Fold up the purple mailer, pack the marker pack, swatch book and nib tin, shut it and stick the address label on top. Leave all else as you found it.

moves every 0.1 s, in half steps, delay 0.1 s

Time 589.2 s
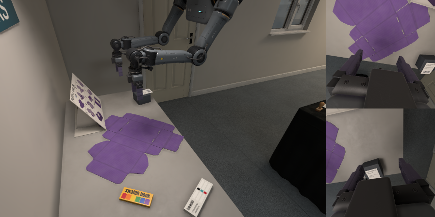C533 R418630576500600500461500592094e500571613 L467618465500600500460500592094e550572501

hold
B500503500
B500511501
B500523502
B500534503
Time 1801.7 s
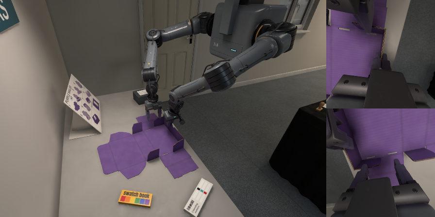C533 R489670482504600492410500457070e488559549 L514677476487594532590498543006e555564406

R450480479503500501500
R433490468504500503500e503488446 L502516504
R422500464504500503500 L502516504502500499500
R420508463504500503500
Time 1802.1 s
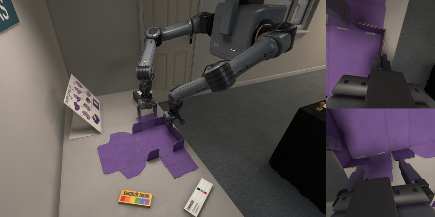C533 R477666476503600494410500457093e488556543 L514677476489594533590495543006e555564406

R427518469505500502500
R452538478
R477554490501500502500
R493556499
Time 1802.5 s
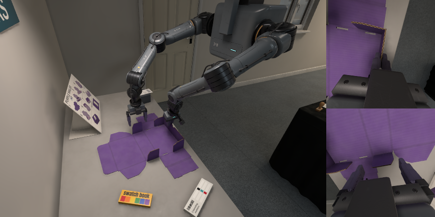C533 R463672470502600497410501457093e494560527 L514677476489594533590495543006e555564406

R504544503
R514526509
R525508514
R524496515
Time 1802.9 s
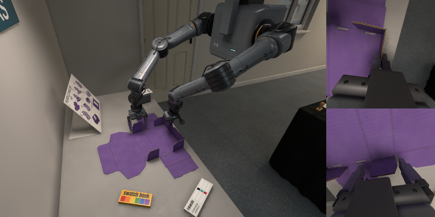C533 R464680470502600497410500456093e498567522 L514677476489594533590495543006e555564406

R520490512
R523488513
R528484515 L506516506
R531480515
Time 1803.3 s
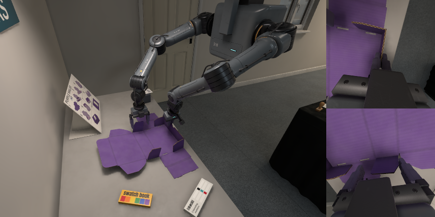C533 R467677472500600496410498457094e494564529 L514677476489594533590495543007e555564406

R532480517e484478526
R536480517
R543484520503500496488
R546490523
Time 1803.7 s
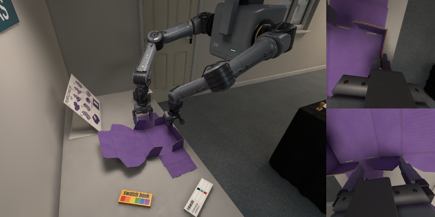C533 R472671474500600496410498457094e491560535 L514677477490594533590495543007e555564406

R547494525502500495476
R546500523501498493500
R544508524500498491500
R538514521498500492500
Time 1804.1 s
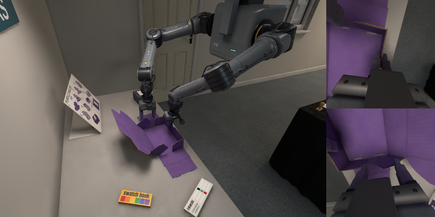C533 R480668478500600494410497457070e489557542 L514677477490594533590495543006e555564406

R529516516499500494500
R523516513501500493500
R516518509501500493500
hold
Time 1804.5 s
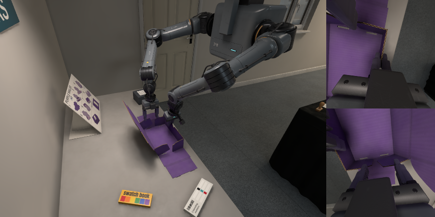C533 R484668480501600492410498457070e488558547 L514677477490594533590495543006e555564406

R511516508
hold
hold
R514516513502500495500
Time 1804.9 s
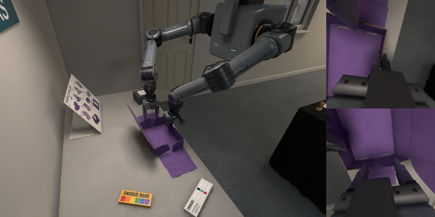C533 R484668480501600492410498457070e488558548 L514677477490594533590495543006e555564406

R520518517
R522518520 L500514500496500509500
R519516519 L502512499492500515500
R514516513503502496500 L503512501493500513500
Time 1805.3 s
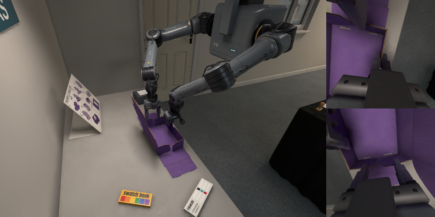C533 R487670482502600491410498457070e488559550 L514677476485594531590500543007e555564405

R507514505 L503512501496500509500
R505514497500500496500
R507514492497500495500
R508516489e503506485
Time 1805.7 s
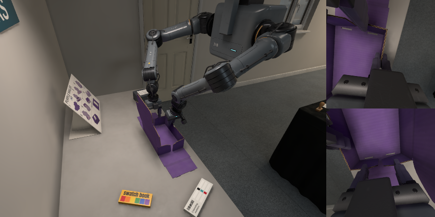C533 R489670483503600491409499458069e488560550 L515677477481594529590506543007e556564405

R509516486
hold
hold
hold
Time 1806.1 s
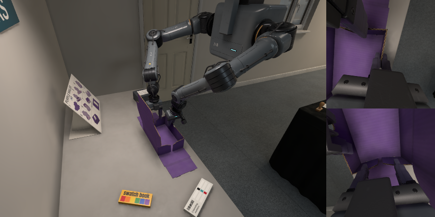C533 R490670480503599490409499458069e488560549 L515677477481594529590505543007e556564405

L502512499499500503518
hold
L502512499500500500500
hold
hold
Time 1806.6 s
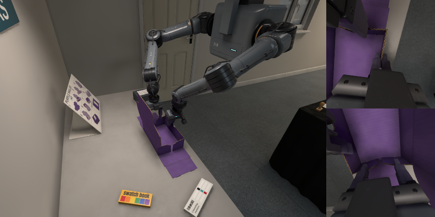C533 R490670480504599489409499458069e488560549 L515677477480594529590507543007e556564405

hold
L500488496
L503470489e500474482
L509452479500500500475e503460471
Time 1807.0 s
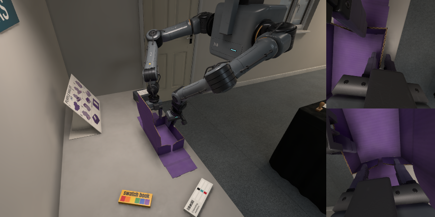C533 R490670480504599489409499457069e488560549 L515678476480594529590506543025e556565404

L513438473e509452461
L515436456501492497500e519452451
L519450429502478490500e533458442
L520468410501464484500
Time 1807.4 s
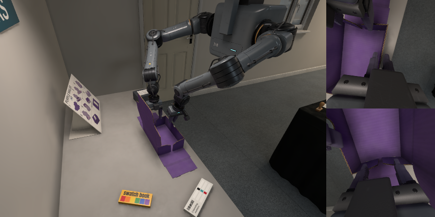C533 R490670480504599489410499457069e488560549 L517665470480594528589506545011e558555396

L518486402500456482500
L517498403500452482500
L517502407499450480500e538492464
L515500413497448481500e531490472
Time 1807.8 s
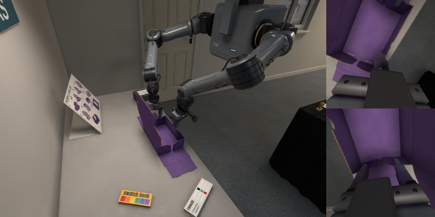C533 R490670480504599490410499457069e488560549 L521661449484596523570495571000e569550383

L514500416498448483500e530494475
L515502417496448484500e532494474
L516502419494448485500e529494478
L514504420495448487500
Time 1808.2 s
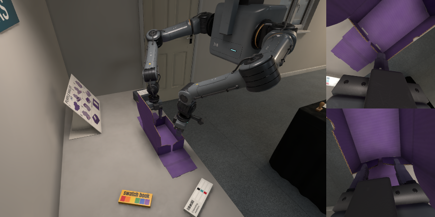C533 R490670480504599490409499457069e488560549 L525661430489598515536490593000e576549377

L515512417493448488500
L518526418493448488500
L518538418493448488500
L519548420493452490500e512522498
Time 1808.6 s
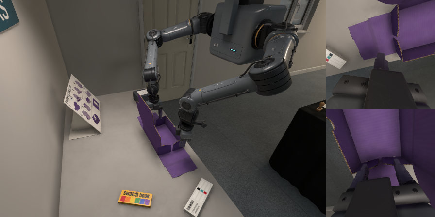C533 R490670480504599490409499457069e488560549 L528664412495600508495492600000e582550374

L521554423492456493500e507522501
L518554432493466495500
L514544445496478497500
L512532458497488499500
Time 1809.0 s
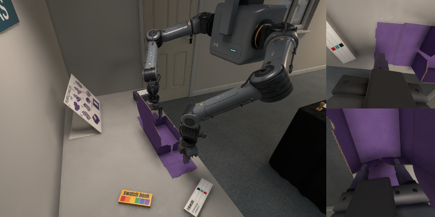C533 R490670480504599490409499457069e488560549 L532675395499600501462498593000e584556374

L507522471
L505514484
hold
hold
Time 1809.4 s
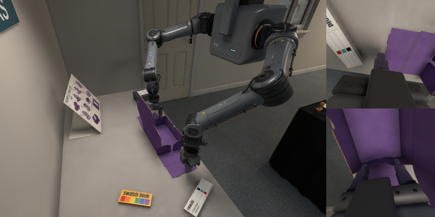C533 R490670480504599490409499457069e488560549 L534680388500600500457500591000e586559374

L500500500
hold
L500508500
L501522502
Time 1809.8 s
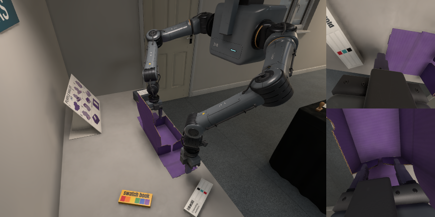C533 R490670480504599490409499457069e488560549 L534681387500600500458500591000e586559374

L503532501
L502532499500498500500
L502526499
L500520500
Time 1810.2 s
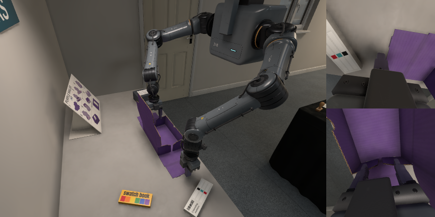C533 R490670480504599490409499457069e488560549 L534687388500600500457500590000e584563376

L497514504
L495506512
L493504517
L491504518
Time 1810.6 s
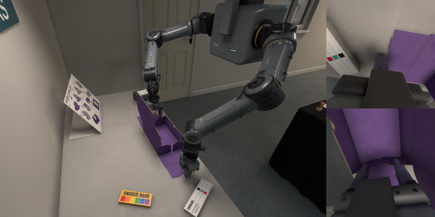C533 R490670480504599490409499458069e488560549 L534689388500600500457500590000e583565377

L493500517506502503500
L494494514518502509500e518492486
L497488506527500513500e533488478
L498478508533500514500
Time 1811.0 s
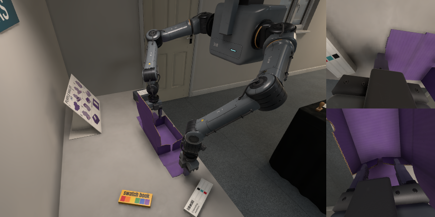C533 R490670480504599490409499458069e488560549 L533688390496600508457491590000e585564376

L497470511533500516500
L494462514534500518500
L493460517536500517500
L492460523536500517500
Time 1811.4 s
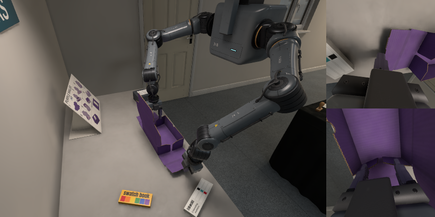C533 R490670480504599490409499458069e488560548 L532682392485594530460467585000e595562370

L491462525535500515500
L491464525533500514500
L489466526531500515500
L489464531531500515500
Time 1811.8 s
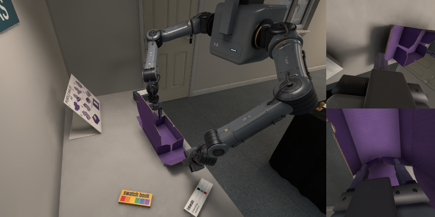C533 R490671480504599490409499458069e488560548 L530672396474579555466439572000e602562368

L487464532527500513500
L486466534523500510500
L484466538518500509500e504500498
L483468541512500505500e501496497
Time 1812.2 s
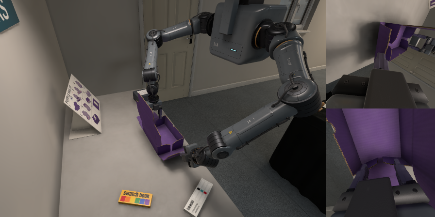C533 R490671480504599490409499458069e488560548 L527664403467564569473424558000e606564368

L490480523e504496498
L504500495e502498499
L518518466e503504501
L528534447e500512504
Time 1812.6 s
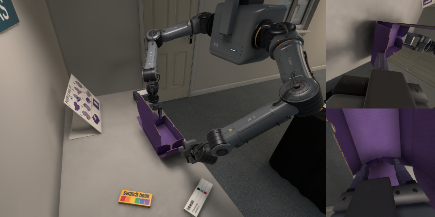C533 R490671480504599490409499458069e488560548 L526661405466562571474421556000e606563367

L532552440e489520510
L529568444496498497500
L522576457491498496500
L515580469488500495500
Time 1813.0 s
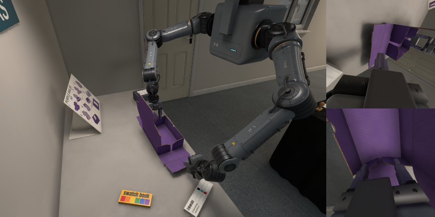C533 R490671480504599490409499458069e488560548 L531671394467562571473422556000e604567369

L508568485488500495500
L501546502488500495500
L495522516495500498500
L488504529504500503500
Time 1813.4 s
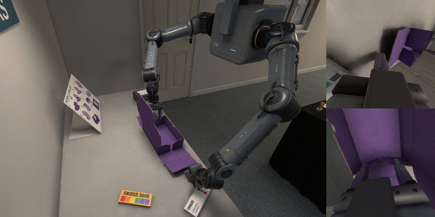C533 R490671480504599490409499458069e488560548 L533685390469569565471428563000e599575375

L487486532512500505500
L489468526514500506500
L492456523512500505500
L490450523
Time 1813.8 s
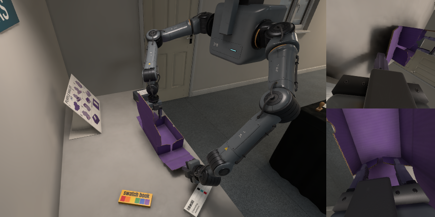C533 R490671480504599490409499458069e488560548 L530682396467564570473423558000e599576375

L487452527499498503500
L483452532493492504500e532464474
L481456537489486506540
L476458540485482510540
